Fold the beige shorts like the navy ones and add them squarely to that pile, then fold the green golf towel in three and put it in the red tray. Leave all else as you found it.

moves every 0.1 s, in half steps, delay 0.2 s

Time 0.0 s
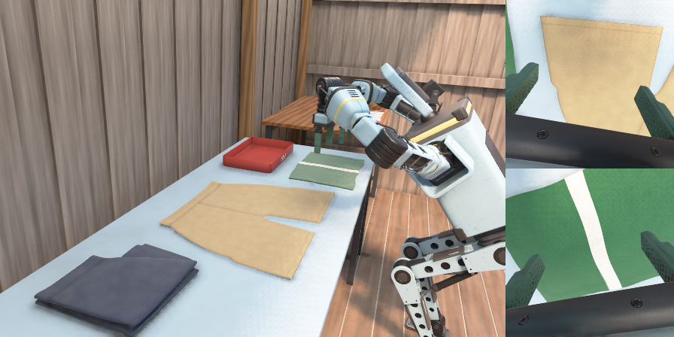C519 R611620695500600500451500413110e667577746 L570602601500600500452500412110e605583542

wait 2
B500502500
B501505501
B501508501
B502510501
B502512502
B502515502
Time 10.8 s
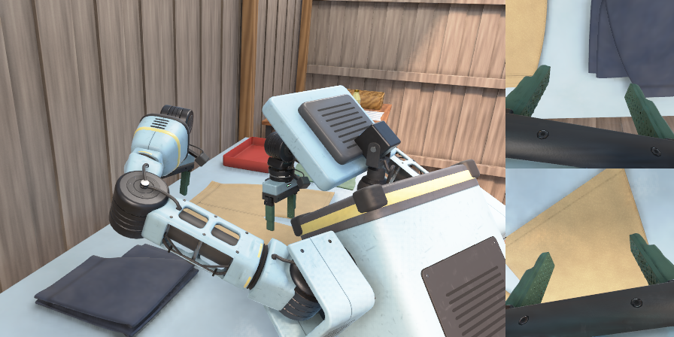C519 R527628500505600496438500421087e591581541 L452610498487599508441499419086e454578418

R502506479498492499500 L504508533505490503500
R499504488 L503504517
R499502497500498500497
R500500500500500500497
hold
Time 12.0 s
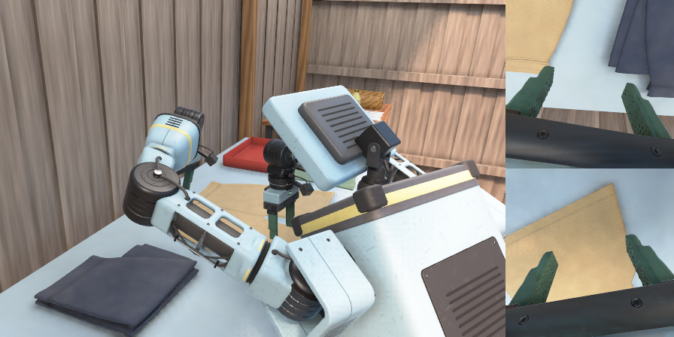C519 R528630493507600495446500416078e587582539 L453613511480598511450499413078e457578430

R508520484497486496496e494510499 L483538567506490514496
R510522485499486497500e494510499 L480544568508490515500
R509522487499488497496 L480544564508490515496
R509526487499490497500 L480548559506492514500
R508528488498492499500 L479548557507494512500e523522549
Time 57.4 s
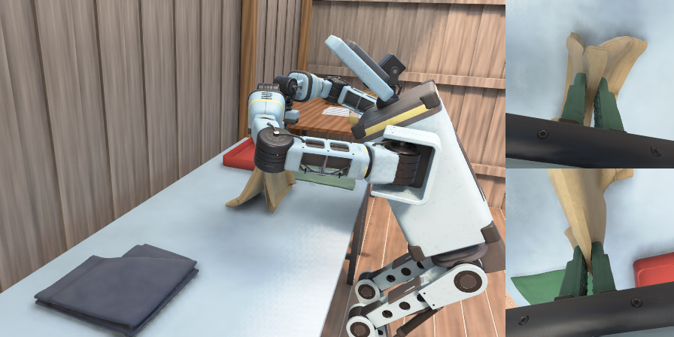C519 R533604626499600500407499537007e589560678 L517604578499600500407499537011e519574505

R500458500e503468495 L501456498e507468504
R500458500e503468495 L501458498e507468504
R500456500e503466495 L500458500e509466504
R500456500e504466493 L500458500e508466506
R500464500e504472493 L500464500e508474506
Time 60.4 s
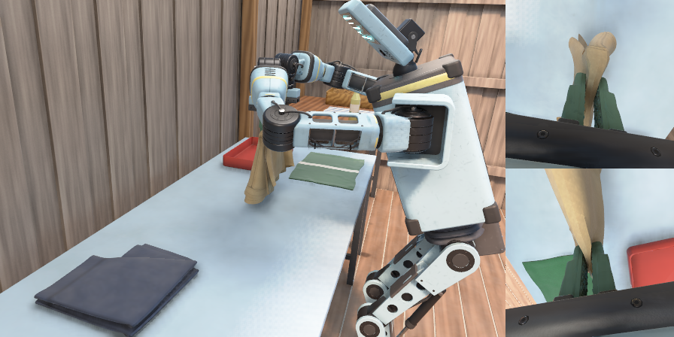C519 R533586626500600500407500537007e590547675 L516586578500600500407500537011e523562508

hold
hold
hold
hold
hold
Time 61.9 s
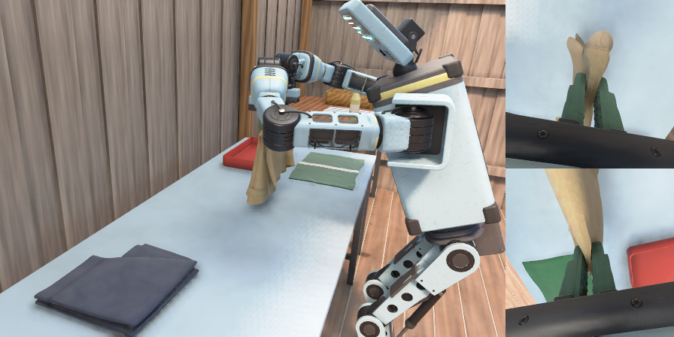C519 R533586626500600500407500537007e590546675 L516586579499600500407499538011e523562508

R489484499505508512500 L471484508505508509500e501470494
R488486501505510512500 L469486509505508512500e501468489
R487484500505510512500 L467482508507510512500e502464487
R487482498505510512500 L469482509508510511495e503468490
R487482498506510510500 L469484509506510510495e503478495
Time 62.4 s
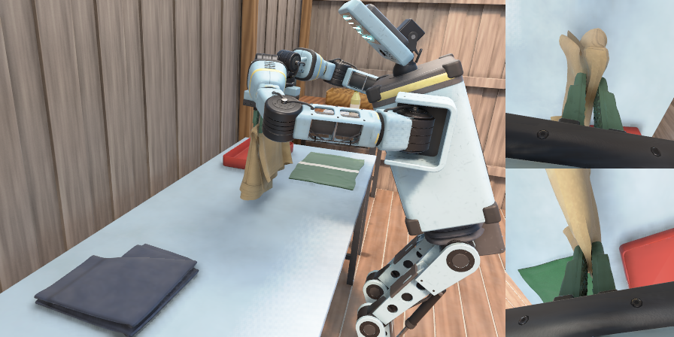C519 R530583626491599505411489545007e590543674 L508583581491599505411490544010e523552505

R487482500506510510500 L469484509505510512495
R486484502505510512500 L469484509505510512500
R488484501505510512500 L469482509507510512500
R491484500505510512500 L471484508505510512500
R491486500505508509500 L475486506505508509500
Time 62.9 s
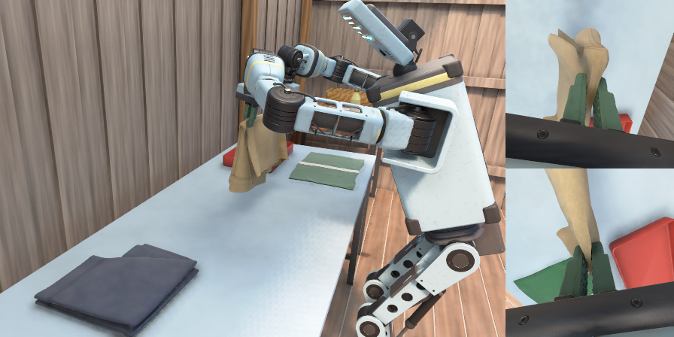C519 R526579626483598511417479551007e589541673 L501579583483598512417479551009e524549504

R493490501504506506500 L481490506504506506500
R495494502505504504500 L487492505502504505500
L493496501501502503500
R500498500 L498498499
hold
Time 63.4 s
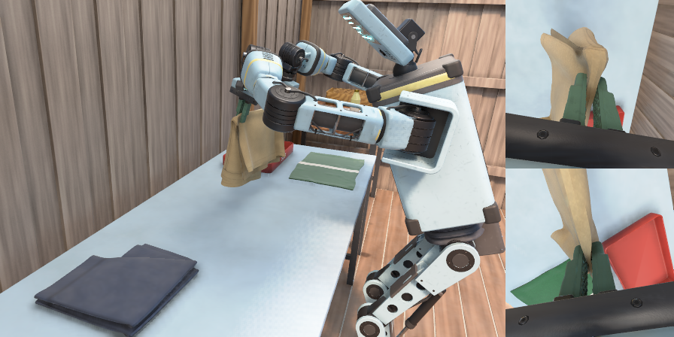C519 R524576626476596517422471556007e589538671 L495575585477596517422471556009e524548505

hold
hold
B500501500
B501503501
B502506501
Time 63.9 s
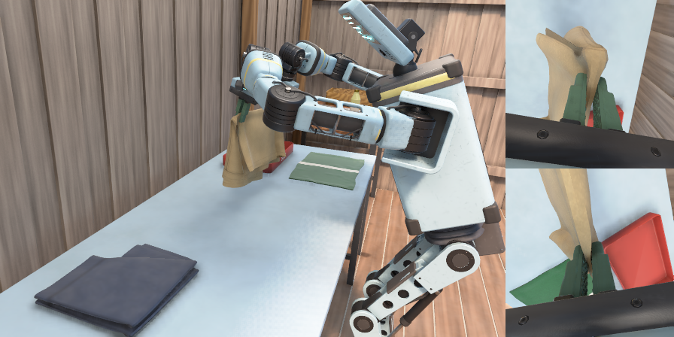C519 R524576626476596517422471555007e589538671 L494575585477596517422471556009e524548504

B504508502
B505511503
B506514504
B507516504
B508518505
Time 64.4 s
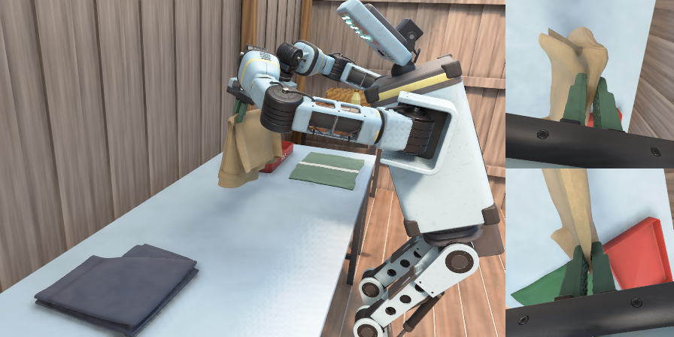C519 R521576623476596517422471555007e585538668 L492575582476596517422471555009e522548501

B509521506
B510523507
B510525507
B511527507
B512529508
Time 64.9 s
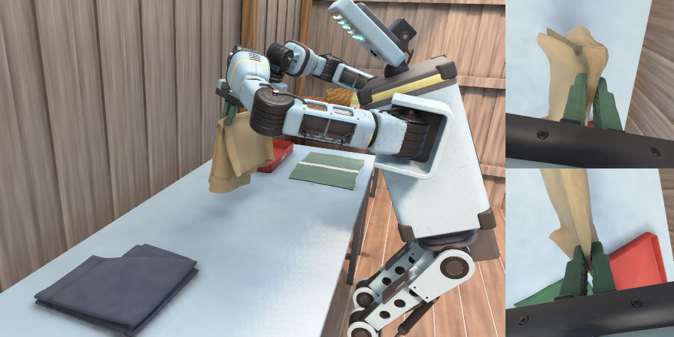C519 R510576610476596516420471553007e572538656 L482575569476596517421471553009e513548487

B513531509
B514533509
B515534509
B515535510
B515537510
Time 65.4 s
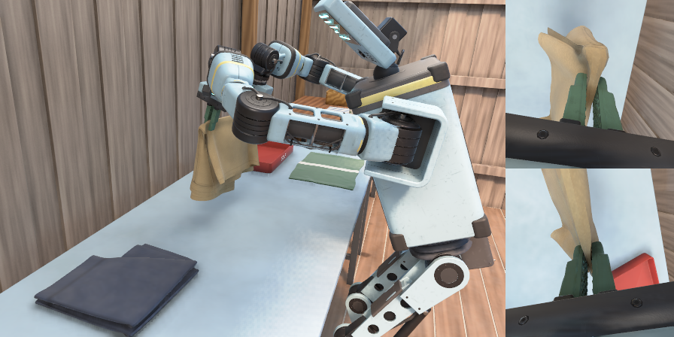C519 R497576595475596516419471551007e559538643 L470575552476596516419471551009e504548473

B516537510
B516538511
B516539511
B517539511
B517539511
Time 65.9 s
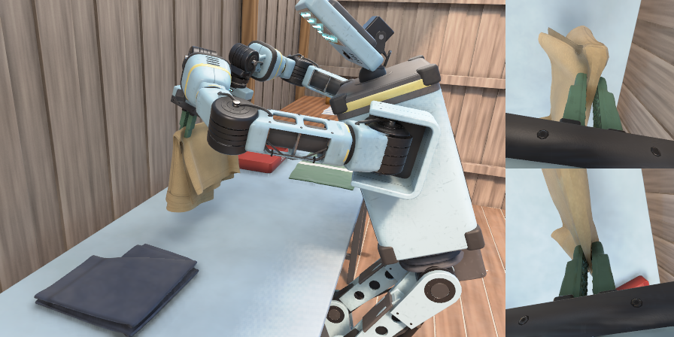C519 R481575573475596515417471548007e541538624 L455575529475596515417471548009e493548452

B516539511
B516539510
B517539510
B517539511
B516537511
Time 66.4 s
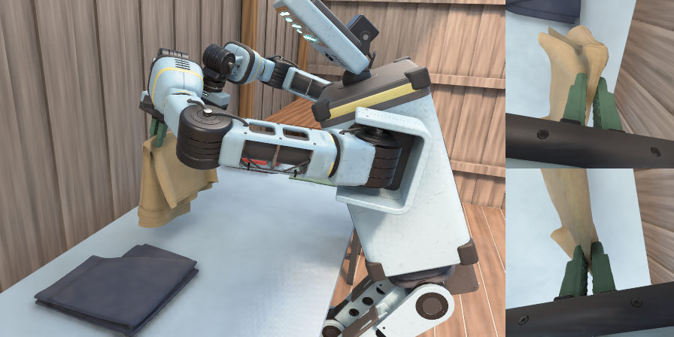C519 R462575546474596514415471544007e518538598 L439575502474596514415471544009e478548424

B515537510
B515536509
B514534509
B514532509
B513531509
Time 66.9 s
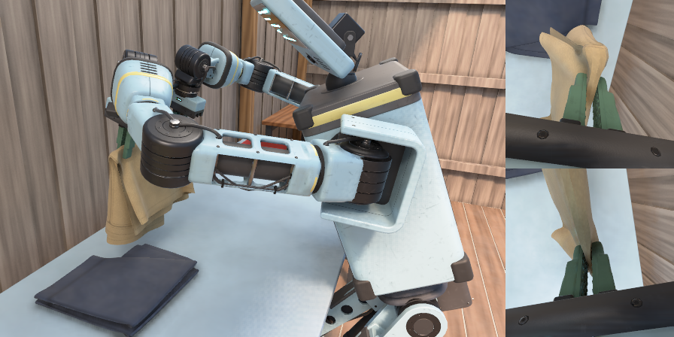C519 R447575523473596513413471541007e502538577 L426575478474596513413471541009e469548402

B512529509
B512528508
B511526507
B510523506
B509521506
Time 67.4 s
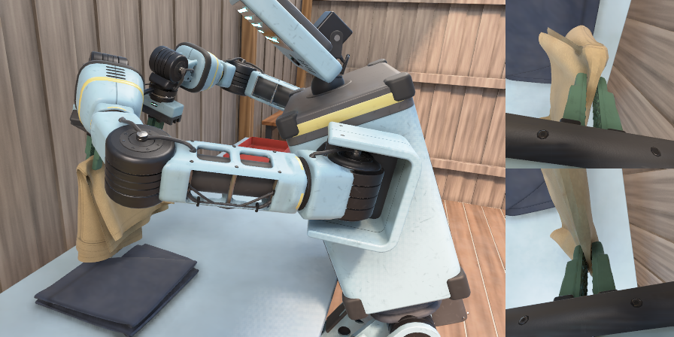C519 R436575504473596512412471538007e489538560 L416575458473596512412471538009e462548384

B508519505
B507516504
B506513504
B505511503
B504509502
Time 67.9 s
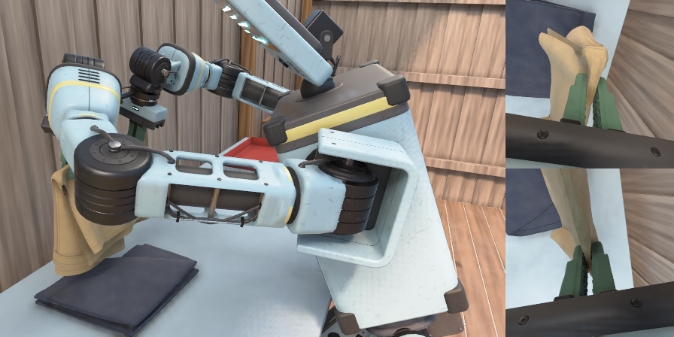C519 R429576491473596511411471536007e481538550 L410575445473596512411471536009e457548373

B502506502
B501503501
hold
hold
hold
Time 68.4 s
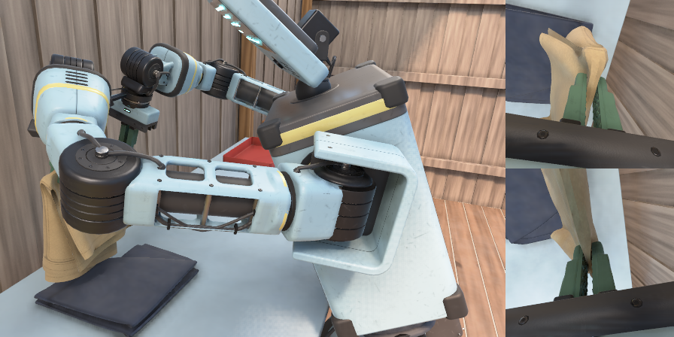C519 R427576487473596511411471535007e479538547 L408575440473596511411471535009e456548369

hold
hold
hold
hold
L500500500
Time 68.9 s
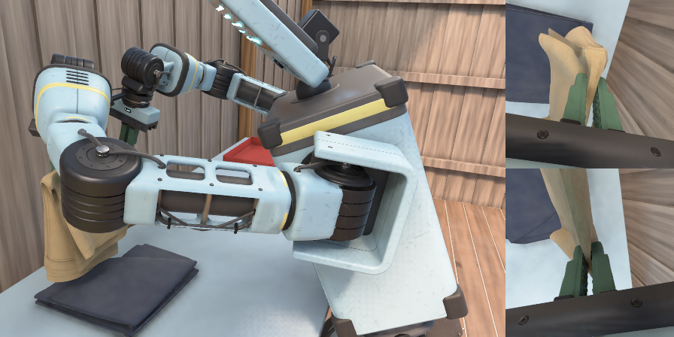C519 R427576487473596511411471535007e479538547 L408575441473596511411471536009e456548370

hold
hold
hold
hold
hold
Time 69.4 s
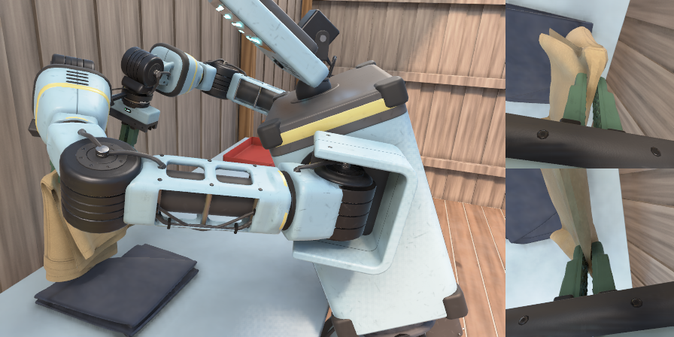C519 R427576487473596511411471535007e479538547 L408575441473596511411471536009e456548369

hold
hold
hold
R496500503 L496498503
R490500506501500503500 L490498506501500503500
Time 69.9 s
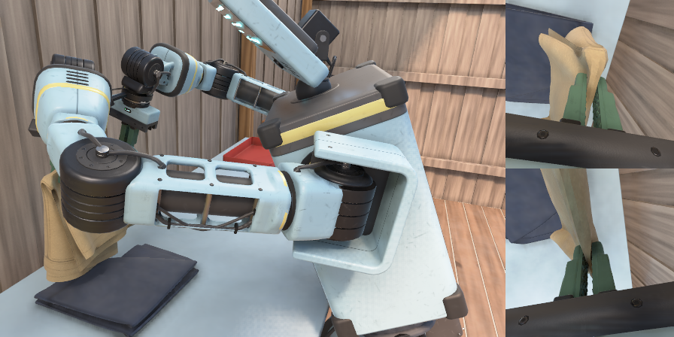C519 R427576487473596511411471535007e479538547 L408575441473596511411471536009e456548369

R483500512 L484500510
R477498515503498504500 L480500513500498504500
R473500518502498505500 L474500516501498507500
R470500521501498507500 L471500519504498506500
R468500520504498506500 L469502518502498505500
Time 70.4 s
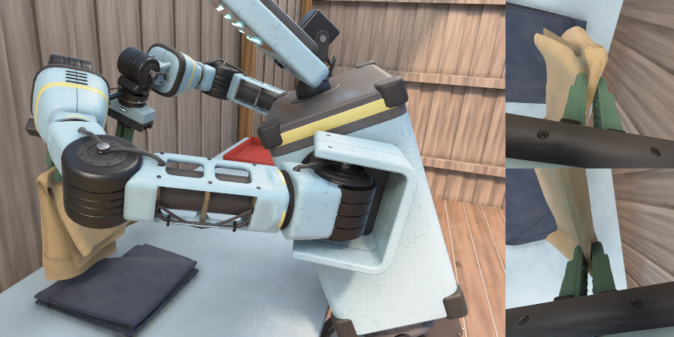C519 R423576490471595512412468535007e479538547 L404575444471595511412468535009e456548372

R466500519504500506500 L470500516501500507500
R467500517503500508500 L470500516501500507500
R469502518 L468502515503500508500
R469502518502498505500 L468502515503500508500
R466502515503498508500 L469502514501498507500
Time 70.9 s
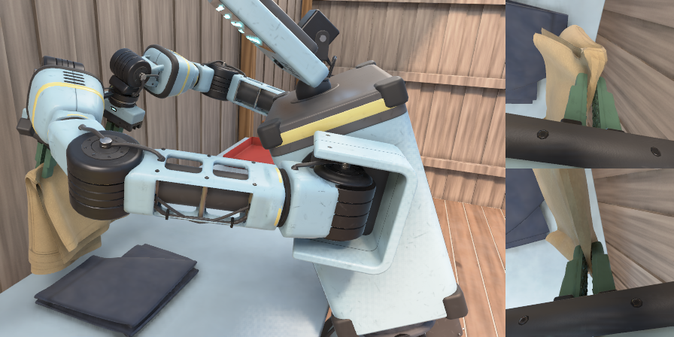C519 R413576496465593514414462533007e479540547 L395576449465593514414462533008e454549380

R466500515503500508500 L469502514502498505500
R467502513504500506500 L467502513502500505500
R467504513504500506500 L467504513503500508500
R467506513503500508500 L468508511503500508500
R467508513503500508500 L468510511501500507500
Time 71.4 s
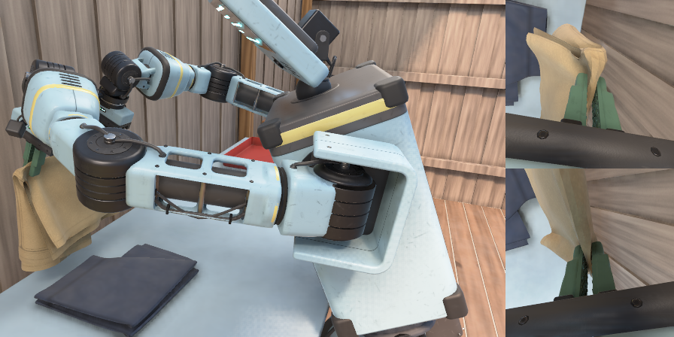C519 R404577500460590516415457532007e479540546 L387577453460591515415458532008e454549385

R469510514502500505500 L468510511501500507500
R471510513502500505500 L471510510502500505500
R475510510502500505500 L474510507502500505500
R481506506502500505500 L479506506502500505500
R487504505 L487504503
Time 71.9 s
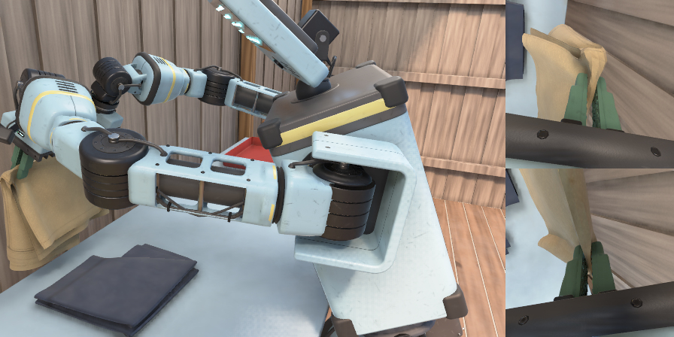C519 R396580503456588517418452531007e477543544 L378580456455588517418452531008e454551391

R497508501501500503500 L496506500501500503500
R504514500 L503512499
R508518497501500503500 L508520497e500506482
R511524496 L512526495501500503500
R516530495501500503500 L517530493
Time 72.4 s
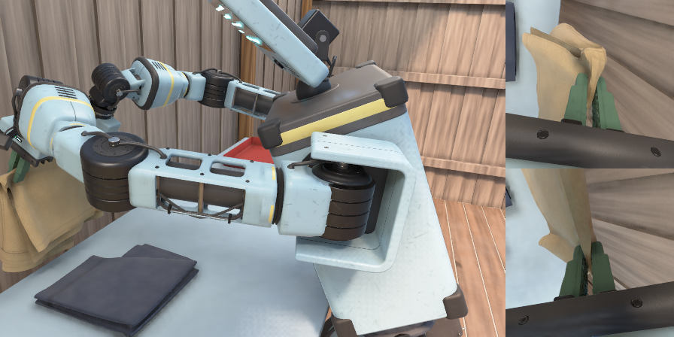C519 R394583504453587518419450531007e477544544 L376583457453587518419450531008e454553392

R521532493 L521532493
R526528493501500503500 L524528492501500503500
R529526492501500503500 L528526489
R530524488501498503500 L530524488501500503500
R533522487501500503500 L533524487
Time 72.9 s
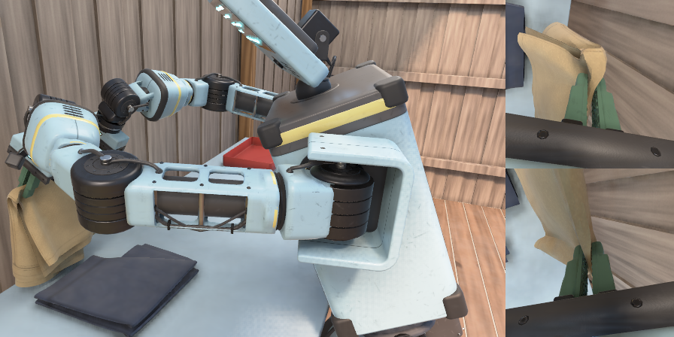C519 R399591502451585518420448531007e478548548 L382591455451585518420448530007e453557384

R533522487501500503500 L533522487501500503500
R532522489 L533522487
R532524489502500501500 L530524488
R531526491 L529524490501500503500
R532526489501500503500 L530526488e508508470
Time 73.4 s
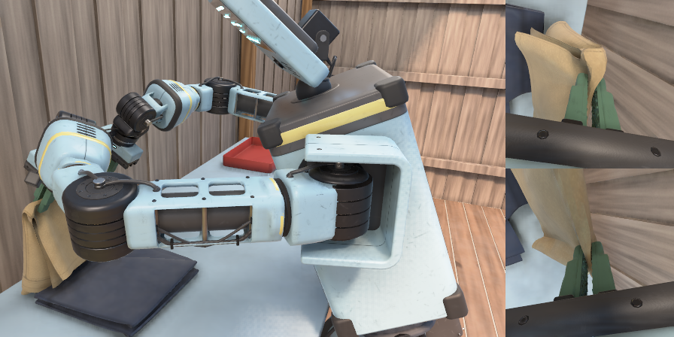C519 R408597498450584519421446530007e479550551 L391598451450584519421446530007e455562374

R530526488 L530526488
R529526490501500503500 L530524488499500502500
R529526490501500503500 L530528488501500503500
R529524490 L529526490
R529526490502500501500e498504499 L529526490
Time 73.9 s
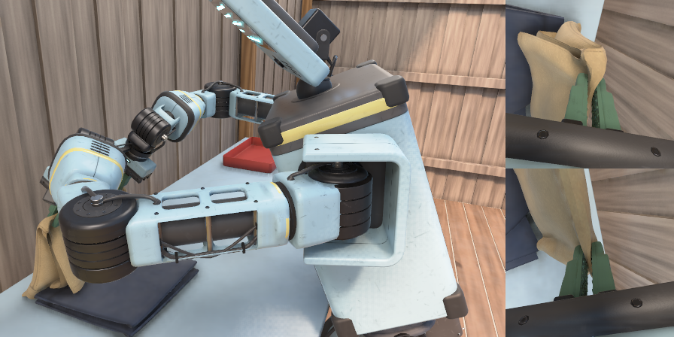C519 R417605495447583519423444530007e480554553 L400605448447583520423444529007e457566365

R529528490501500503500 L529526487499500502500
R529526490501500503500 L529526487501500503500
R527522491 L525522490
R522522491502500501500 L522522491
R516516495 L516516495499500502500
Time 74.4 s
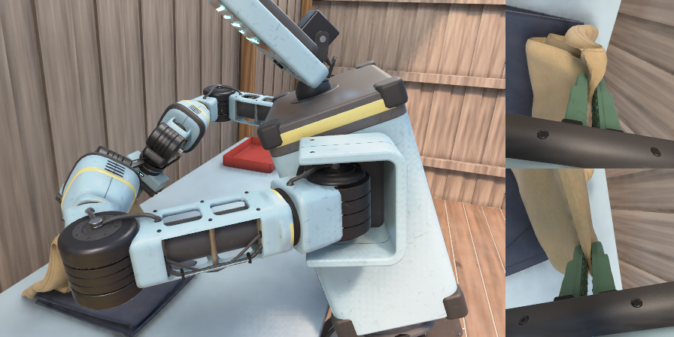C519 R425612492446582520423443529007e479557553 L407612445446582521424442529007e459571359

R511510496 L511510496
R507506499 L505506498
R503502499
hold
hold
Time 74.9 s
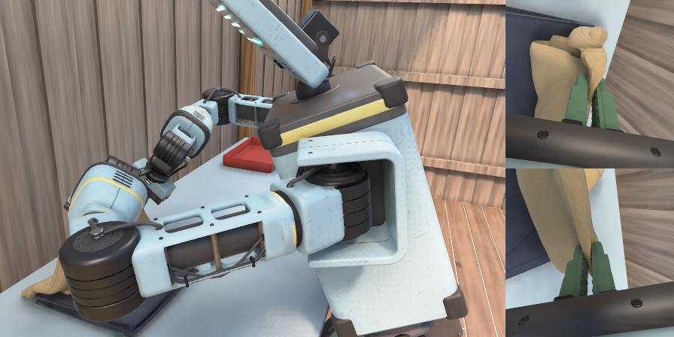C519 R428615491446582521424442529007e479558552 L410615444445581520424442529007e460572358

hold
R505502498 L505500498
R511504496501500503500 L512504495
R519508494 L517508493
R522512491 L522512491e507500486
R527514491 L528514489501500503500
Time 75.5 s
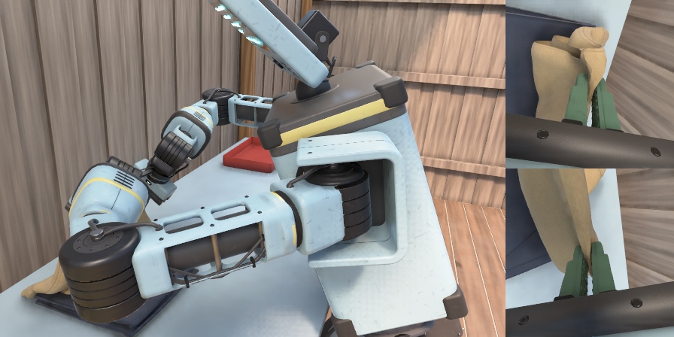C519 R429616491445581521424442529007e479559552 L411616444445581520424442529007e460573357

R529516492501500503500 L529516490
R529518490 L530520488
R529518490 L528518489
R529520490 L529518490501500503500
R529520490501500503500 L528518489
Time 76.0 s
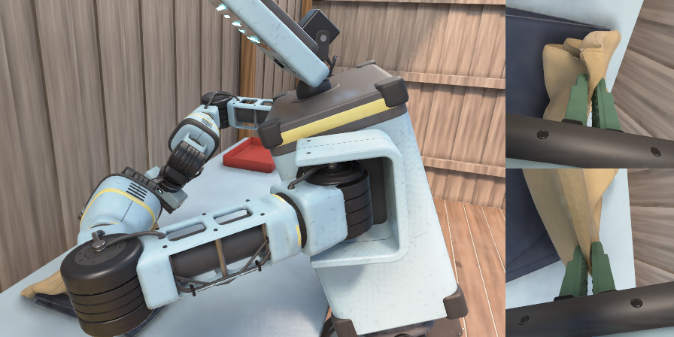C519 R436620488444580521425440528007e478561551 L418620441444581521425441529007e463575353

R529520490 L528522489
R528522489 L528522489
R525524490501500503500 L527522491501500503500
R524522492 L525524490
R527524491 L525526490
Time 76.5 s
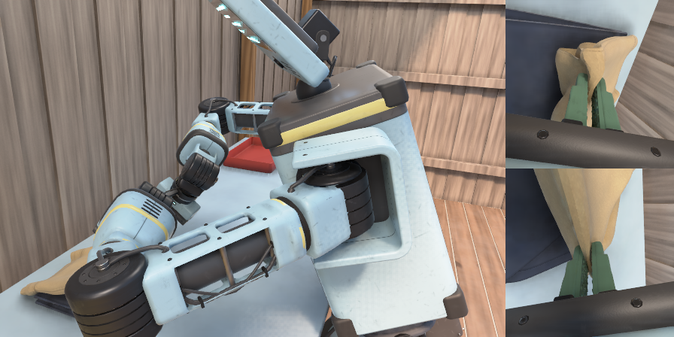C519 R444626485443580521425440528007e477566548 L426626438443580521425440528007e466578349

R525526490502500501500 L525526490499500502500
R524528492 L525526490501500503500
R524528492501500503500e495514484 L525528490
R524526492e493502479 L524526492e509510491
R524526492501500503500e490494475 L522528491499500502500e508510493
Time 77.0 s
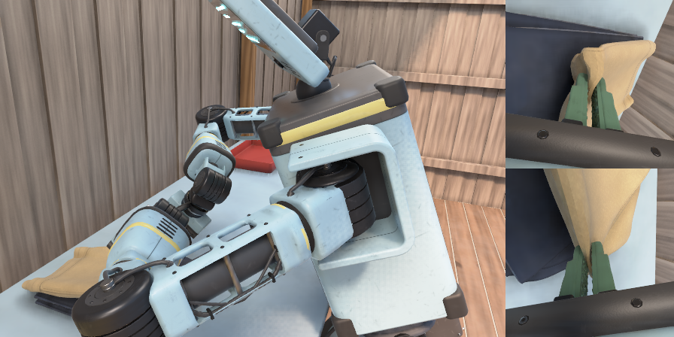C519 R451633482442579522426438527007e476571544 L433633435442578522427438528007e469583346

R521526493e494502477 L521526493501500503500
R521528493501500503500e497518483 L522528491501500503500
R519526494e499520484 L520524492
R516522495 L516524495
R512516495 L512518495
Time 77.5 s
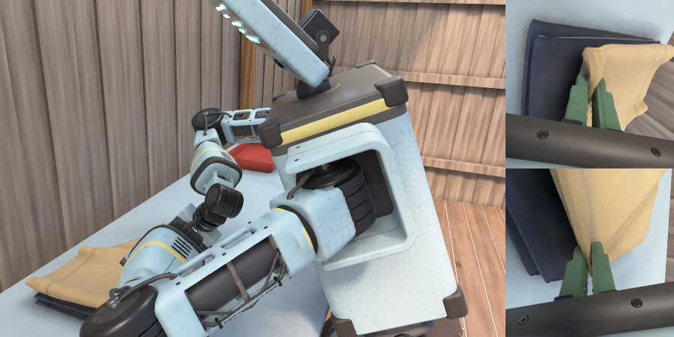C519 R457640480440577522428436527007e475573539 L439640433440577523428436527007e472587344

R510512498e495498487 L509512495
L505508498500500500500
R503502499 L503506499500500500500
hold
hold
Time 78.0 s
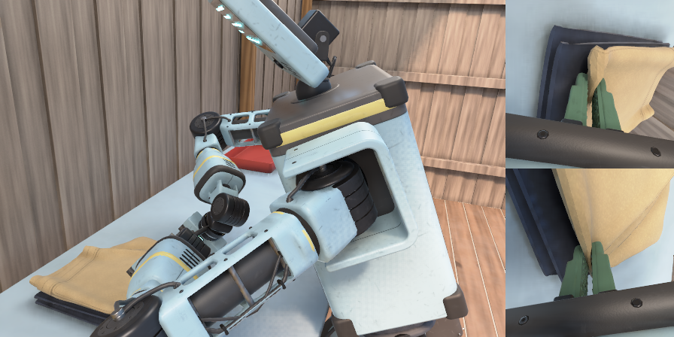C519 R460644479440577523428436527007e474575536 L442644432439576523429435527007e474590343

R505500498 L505504498
R508500497 L509502495
R508500497 L510502494
R508498497500500500523 L509502495501500498523
R505496498 L508500497
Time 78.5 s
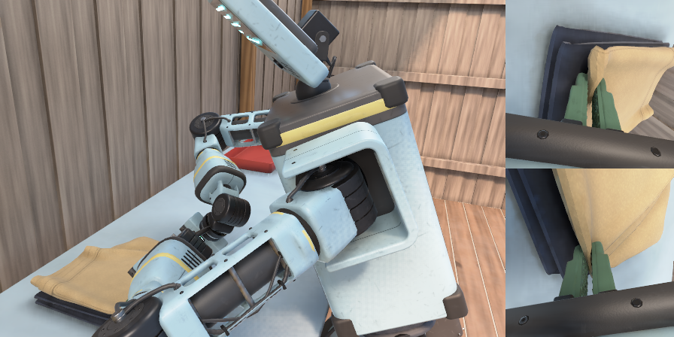C519 R461644479440577523428436527007e474575535 L443644432439576523429435527007e474590342

R503494499 L503496499498500499500
hold
R500498500500500500503 L503500499498500499503
R506494496e497490492 L510494498
R516488495500500500505e493482483 L519490494501500498506
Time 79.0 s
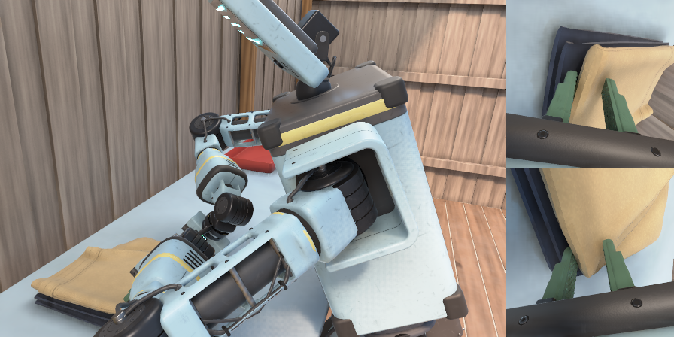C519 R462644478440577523428436527030e474575535 L444644431439576523429435527030e474590342

R524478492e490472479 L522480491501500498500
R529472490500500496506e489464477 L528472489500500496505
R522462491497502492500e495460488 L521460493496500494500
R514458494496502489503 L513456495495500491504
R504452500495500487500 L504450500495500487500
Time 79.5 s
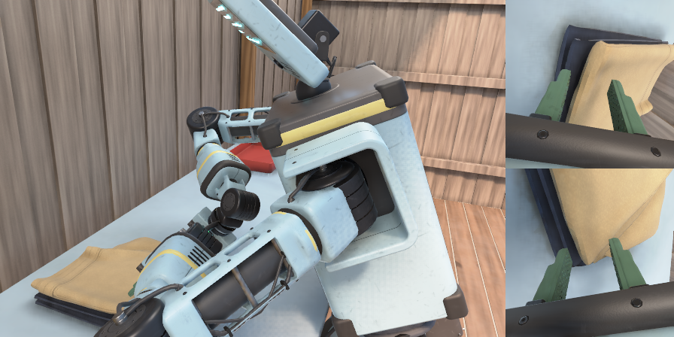C519 R467638476441578522427437527044e472567530 L450638429442578522427437527044e475587340

R499450502494500481503 L499448502494500481500
R495446502493500479500 L495446502493500479500
R495448502493500479500 L492448503491498478500
R492452503492500480500 L489452504492500480500
R487456505493500483500 L487456505494500481503
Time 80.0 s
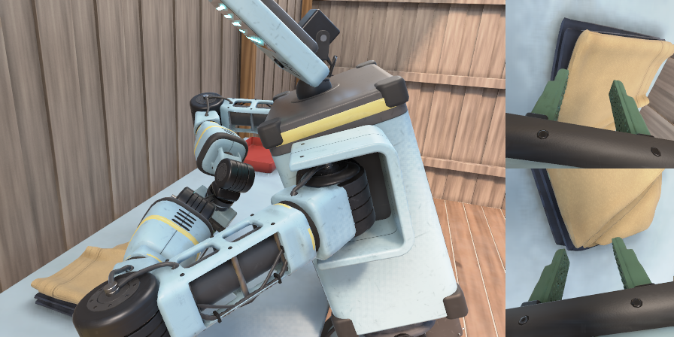C519 R468625476453586518419450530050e473559537 L450625429453586518420449531048e471579341

R481458506495500484500 L483458507495500482500e481462520
R476460508495500484500 L478460509495500484500
R471462510495500484500 L471460510495500484500
R465464512495500484500 L465462512495500484500
R460464514495500484500 L460466514494500486500
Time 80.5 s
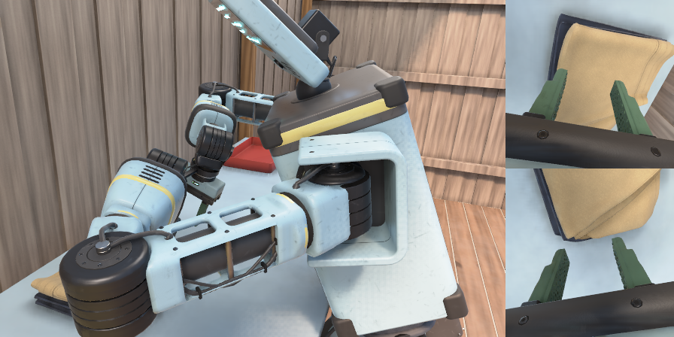C519 R463612478470595511411468533050e477552548 L445612431470595511412468534051e464567348

R458466517495500487500 L456468516494500486500
R458472517496500489500 L458472517495500487500
R462478515496500489500e505490507 L462478515498500490500
R469486509497502492500e503490504 L471484510498500495500
R479490507497502496500 L479490506497498496500
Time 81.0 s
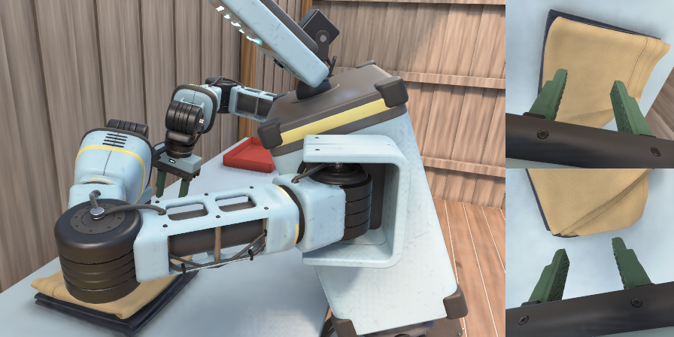C519 R452603482483598507408482534050e480549553 L434603435484598507408482535051e459562357

R489496504 L489496504
R496496503500500500500 L495496502500500500500
R500500500
hold
hold
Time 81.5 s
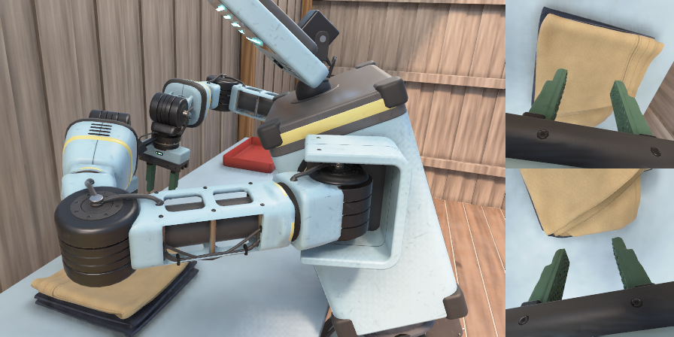C519 R448601483486599505408485535050e480549553 L430601436486599505407485535051e458561360

R502502501500494500500 L502502501500496500500
R505506503503488499500 L502504501500492500500
R508508506503484499500 L503506504501486498500
R510510507503478499500 L505506504504480497500
R512510508504474497500 L505506504504476497500
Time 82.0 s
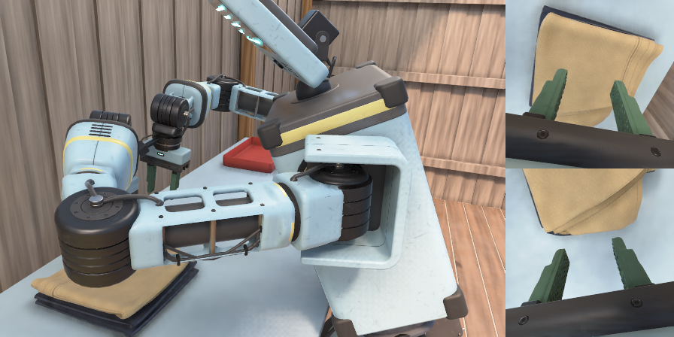C519 R449602484486599505406485529050e480549553 L431601436486599505406485531051e458562360

R514512507504470497503 L505508504504474497503
R514514507504468497500 L505510504504474497500
R513514509504468497500 L504510506504472497500
R515512510504468497500 L504510506502472496500e498500508
R515512510504468497500 L505510504502472496500e499498502
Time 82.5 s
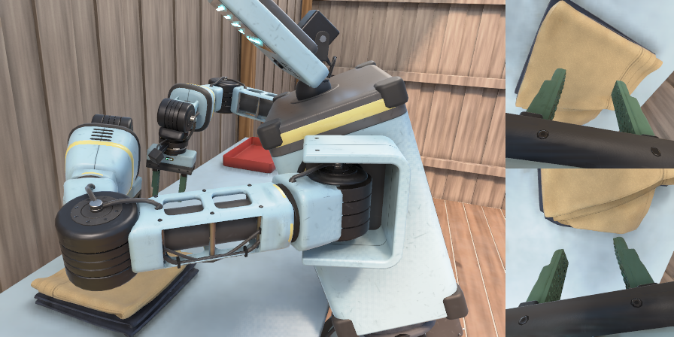C519 R453605486487599505401487499053e482551557 L432604438488599505401488504054e458564361

R513512509502468496500 L505508504504474497500
R514514507503468495503 L506510505504474497503
R514512507504468497500 L505508507504472497500
R515514510504468497500 L505510504504472497500
R515514510504470497500 L505508504504474497500
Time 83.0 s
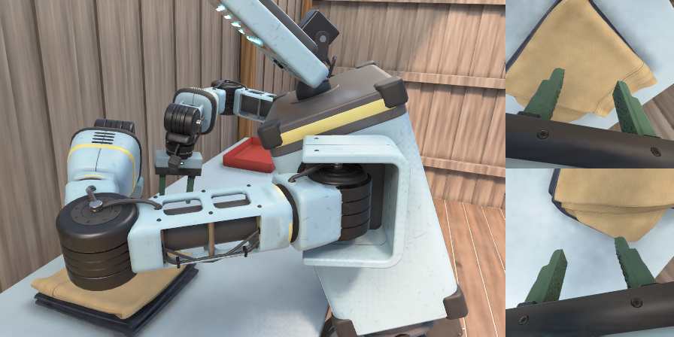C519 R457608488489599504405490471056e483553559 L433606439489599505402491480057e458564362

R513514509504470497500 L504508506504474497500
R513512509504468497500 L504510506504472497500
R513512509504468497503 L504510506504472497500
R515514510504468497500e506498505 L506508505504474497500
R516514508504468497500 L506508505502474496503
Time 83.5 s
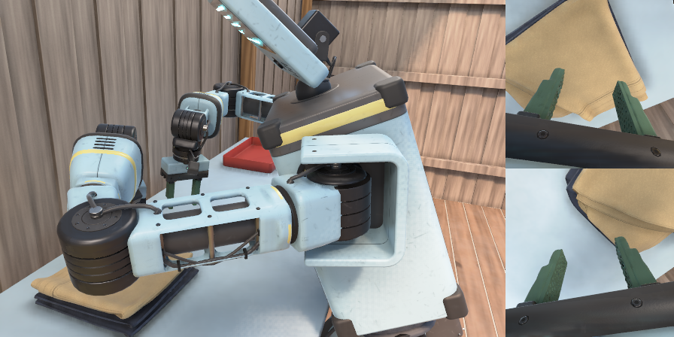C519 R461612491489599504418494444056e485555562 L434609441491599506411494455057e458567363

R513512509504468497500 L505510504502472496500
R513514509504470495500 L504510506504472497500
R512512508504472497500 L504508506504476497500
R512510508503476499500 L505508504503480499500
R509506504503482499500 L504506502503484499500
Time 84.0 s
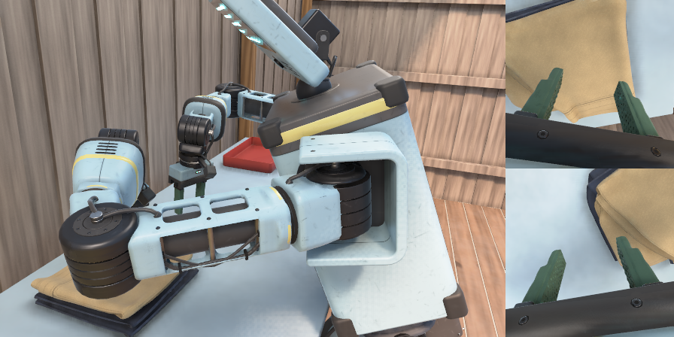C519 R465616493491599505440498420059e487556565 L436611442492600506427499432060e458570364

R507504504503486499500 L502502501501490498500
hold
L499500502500498500500
hold
hold
